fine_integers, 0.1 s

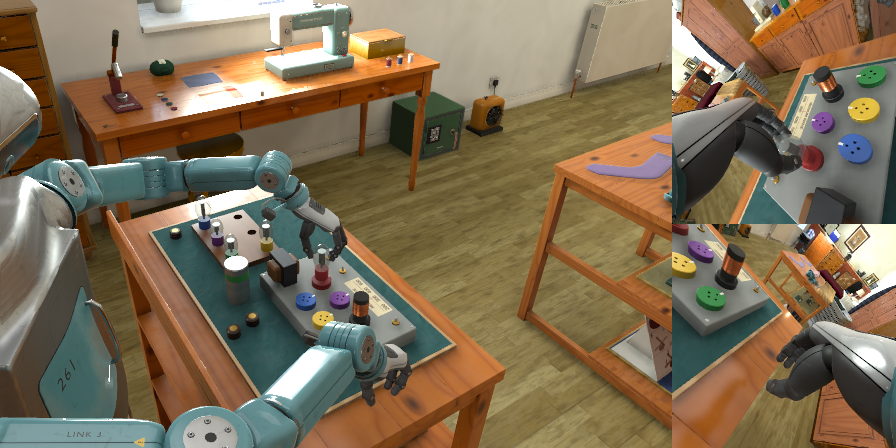R 581 60 104, 0 0 -100, 81 58 0, 32, tips 15 23 125, 21 70 126, 4 70 126. L 499 423 139, 0 0 -100, -99 13 0, 31, tips 16 -24 124, 21 -70 126, 4 -69 125. Base. Camera 419 -603 915, 9 82 -56, 100 -9 3
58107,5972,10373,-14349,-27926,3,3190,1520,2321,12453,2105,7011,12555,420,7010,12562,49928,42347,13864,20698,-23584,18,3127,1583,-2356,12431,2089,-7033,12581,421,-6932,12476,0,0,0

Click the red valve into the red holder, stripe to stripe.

58084,5962,10386,-14347,-27926,3,3249,1537,2320,12458,2102,7068,12522,422,6957,12522,49931,42348,13561,20700,-23584,15,1606,1883,-5006,11581,2039,-4983,11981,434,-6246,12290,1,0,0
